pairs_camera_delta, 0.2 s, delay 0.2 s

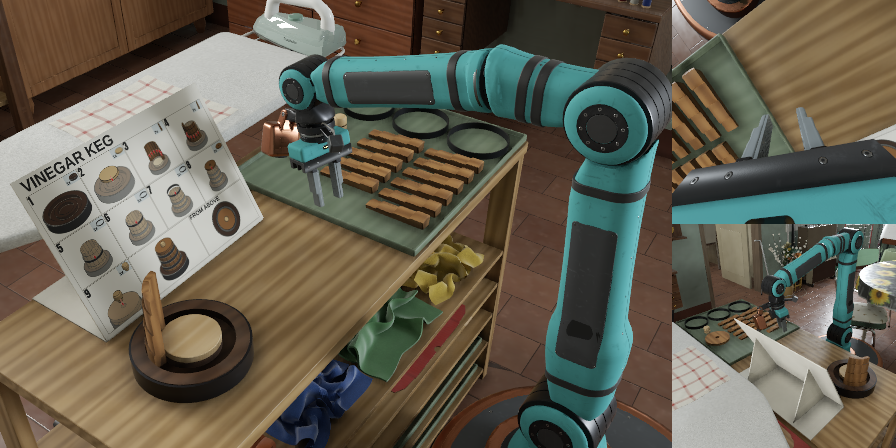R -15 -55 1475, 15 88 46, -78 39 -48, 35. Camera 938, 0 -80 -60

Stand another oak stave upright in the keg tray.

position x=+72 y=-27 z=+83 rotation rx=-2.9 ry=-10.7 rz=-9.8
